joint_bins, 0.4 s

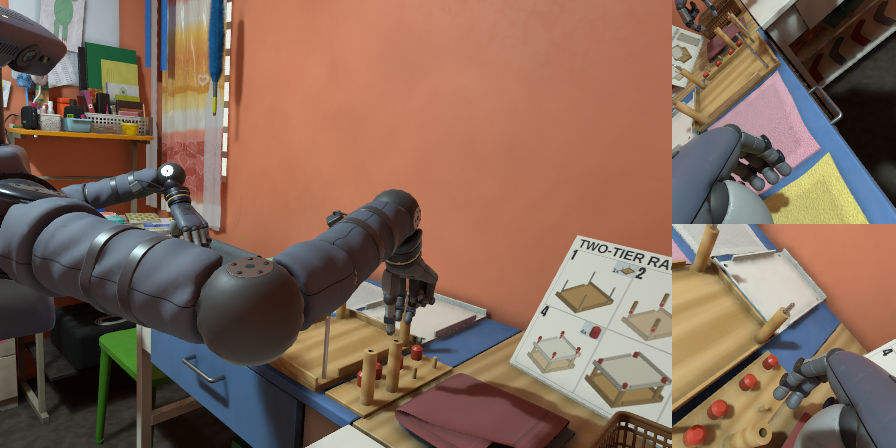R joints 76 73 -67 95 86 -64 1, 569 -394 134, 0 -1 -100, 94 35 0, 46, tips 15 16 124, 24 77 125, 7 78 126, -10 40 66, -21 39 60. L joints 58 57 -46 99 105 -86 -51, 488 245 103, 0 0 -100, -4 100 0, 50, tips 15 -15 124, 21 -79 125, 4 -79 125, -12 -80 122, -28 -82 109. Torso joints 573. Base. Camera -44 -883 432, 67 72 -18, 74 -67 7

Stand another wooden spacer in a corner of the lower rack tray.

110 130 123 129 124 152 126 123 128 128 128 128 128 128 128 128 128 128 128 128 128 128 128 128 128 128 128 128 128 128 132 128 128 128 128 128 128 128 128 128 128 128 128 128 128 128 128 128 128 128
